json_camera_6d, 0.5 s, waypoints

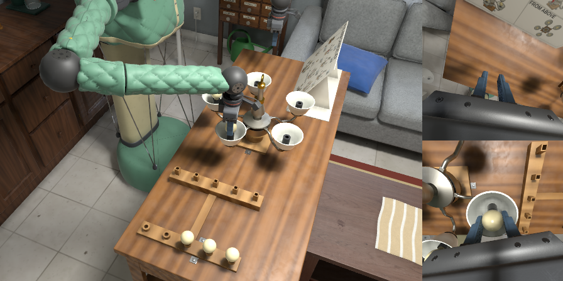R 71 -46 1315, 0 69 73, -18 71 -68, 41. L 294 -460 1720, -1 70 71, -20 70 -69, 23. Camera 1101, 1 -70 -72
{"right": {"position": [0.071, -0.046, 1.315], "rotation": [0.983, 0.136, -0.125, -0.184, 0.713, -0.676], "gripper": 0.041}, "left": {"position": [0.294, -0.460, 1.720], "rotation": [0.979, 0.152, -0.133, -0.201, 0.699, -0.687], "gripper": 0.023}}

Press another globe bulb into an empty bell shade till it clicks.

{"right": {"position": [0.070, -0.046, 1.315], "rotation": [0.983, 0.137, -0.124, -0.184, 0.714, -0.675], "gripper": 0.054}, "left": {"position": [0.294, -0.460, 1.721], "rotation": [0.979, 0.152, -0.133, -0.202, 0.699, -0.687], "gripper": 0.023}}
